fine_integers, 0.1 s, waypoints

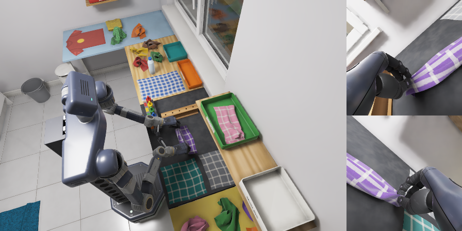R 480 -41 60, 39 0 -92, 92 8 39, 0, tips 17 43 123, 24 57 126, 2 53 124, -10 43 56, -22 42 51. L 480 162 58, 42 0 -91, -90 10 -42, 0, tips 19 -47 121, 25 -60 126, 6 -51 123, -11 -43 56, -22 -42 51. Base. Camera 293 -591 1338, 12 55 -82, 95 -30 -6
48011,-4110,5975,19117,20808,3868,0,1701,4349,12272,2355,5697,12569,243,5257,12355,-1002,4325,5591,-2177,4192,5095,48017,16204,5773,-18667,20698,-4120,0,1923,-4747,12074,2457,-5956,12635,556,-5068,12261,-1053,-4264,5565,-2196,-4153,5082,0,0,0

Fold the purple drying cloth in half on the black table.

46558,-4175,5302,19221,20932,3739,0,1951,7078,10805,2029,4028,11831,500,4149,11746,-1032,4280,5614,-2110,4111,5166,46561,16222,5145,-18800,20833,-3975,0,1939,-6942,10863,2023,-3950,11811,533,-4217,11741,-1077,-4291,5530,-2127,-4087,5143,26,-23,1
